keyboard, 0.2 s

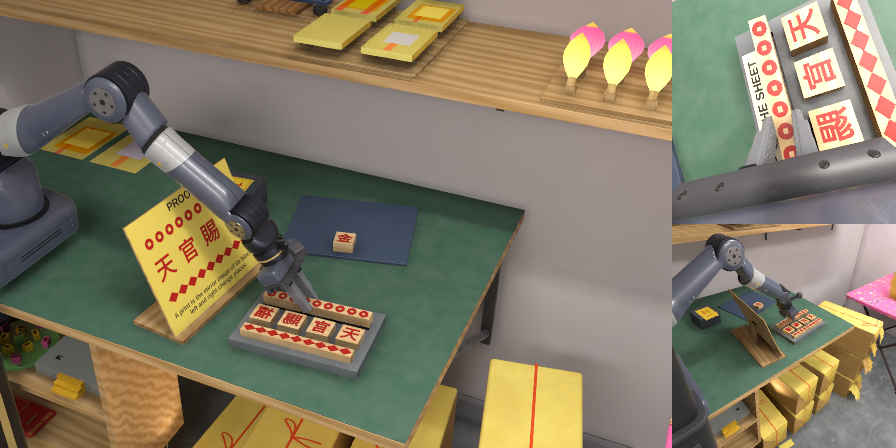R -56 1056 1325, 52 85 -9, -36 12 -93, 21. Base. Camera 1109, 0 55 84, 100 0 0

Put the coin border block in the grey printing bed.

> a2 f3 s1 x9
